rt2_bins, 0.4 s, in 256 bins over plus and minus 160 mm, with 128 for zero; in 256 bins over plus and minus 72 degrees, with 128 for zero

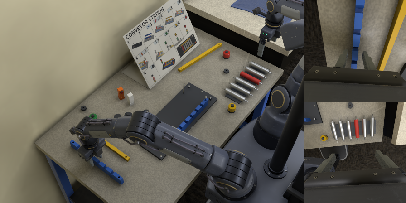R 281 -418 268, 0 0 -100, 0 -100 0, 110. L 580 385 37, -1 -1 -100, 1 -100 0, 40. Base. Camera -188 850 1447, 43 -47 -77, -76 -65 -3

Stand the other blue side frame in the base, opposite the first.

0 128 128 128 128 128 128 0 128 128 120 128 128 128 163 128 128 128
